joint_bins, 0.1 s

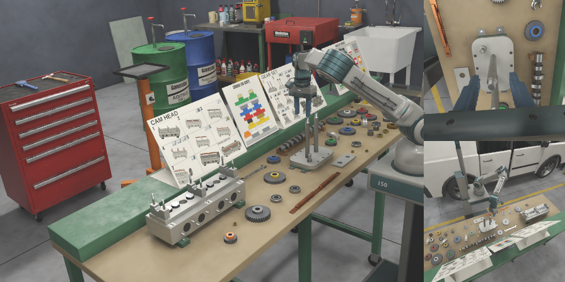R joints 38 51 -83 103 52 77 45, 60 -483 254, 1 0 -100, 2 -100 0, 43. Torso joints 568. Base. Camera 1524 513 906, -62 -67 -40, -70 70 -9

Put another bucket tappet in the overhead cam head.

134 126 129 130 127 126 121 99 128 128 128 128
